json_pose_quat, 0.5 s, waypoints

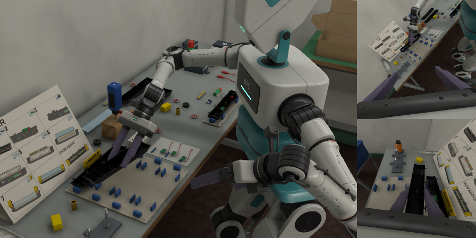R 575 -14 98, 54 45 -71, 64 -77 0, 49. L 350 381 288, 41 -62 -67, -91 -24 -34, 128. Base. Camera 641 1219 1009, -18 -84 -52, -98 20 3
{"right": {"position": [0.575, -0.014, 0.098], "rotation": [0.130, -0.869, -0.317, -0.356], "gripper": 0.049}, "left": {"position": [0.350, 0.381, 0.288], "rotation": [0.102, 0.680, -0.609, 0.395], "gripper": 0.128}, "base": [0.000, 0.000, 0.000]}

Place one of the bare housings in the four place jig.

{"right": {"position": [0.573, -0.033, 0.067], "rotation": [0.165, -0.834, -0.400, -0.342], "gripper": 0.044}}
